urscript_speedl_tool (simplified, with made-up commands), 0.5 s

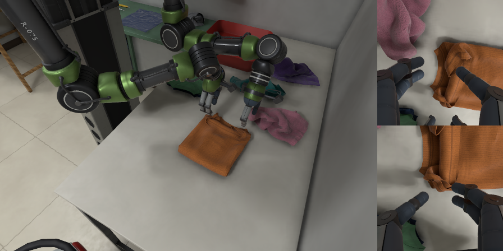R 84 571 591, 2 100 -3, -52 -2 -85, 36, tips 0 -27 145, 12 26 146, -12 26 147. L 210 571 537, 2 100 4, -52 5 -85, 50, tips 0 34 145, 12 -33 146, -12 -33 147. Base. Camera 659, 0 76 65, 100 0 0

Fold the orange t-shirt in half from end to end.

right: speedl(in_tool([0.027, 0.142, 0.000, 0.03, 0.02, 0.00]), a=5)
right: rq_move(182)
right: set_thumb([0.000, 0.000, 0.000])
right: set_index([0.000, 0.000, 0.000])
right: set_middle([0.000, 0.000, 0.000])
left: speedl(in_tool([-0.043, 0.055, -0.009, 0.22, -0.01, 0.00]), a=5)
left: rq_move(155)
left: set_thumb([0.000, 0.000, 0.000])
left: set_index([0.000, 0.000, 0.000])
left: set_middle([0.000, 0.000, 0.000])
set_base([0.000, 0.000, 0.000])
